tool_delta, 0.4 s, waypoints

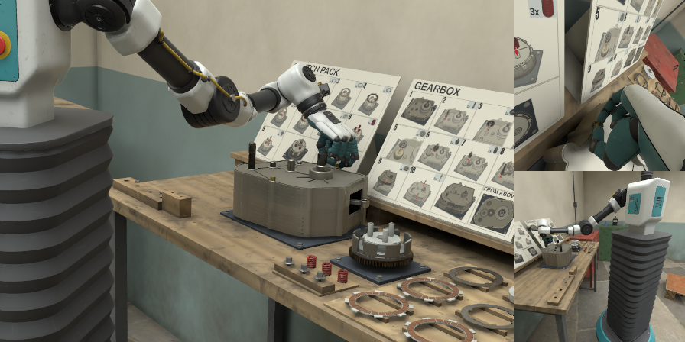R 200 414 1783, 1 100 -1, 84 -1 -54, 0, tips 17 35 106, 18 57 108, 6 45 63, -10 43 56, -22 42 51. Base. Camera 534, 1 23 97, 100 -3 0

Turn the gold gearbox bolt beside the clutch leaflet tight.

R501503501501501414506t500496500i499504500m500500502r500499502l500499501
